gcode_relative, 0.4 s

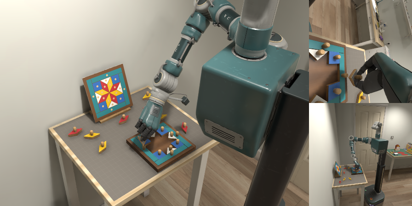R 382 -29 87, 36 27 -89, -57 82 2, 3, tips 15 33 124, 16 57 126, 6 45 65, -10 42 58, -21 41 53. Camera -163 673 923, 46 -65 -61, -80 -60 3

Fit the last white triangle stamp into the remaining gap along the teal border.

G91 G1 X-18.0 Y-19.3 Z-7.5 A0.0 B0.3 C6.0 S0.0
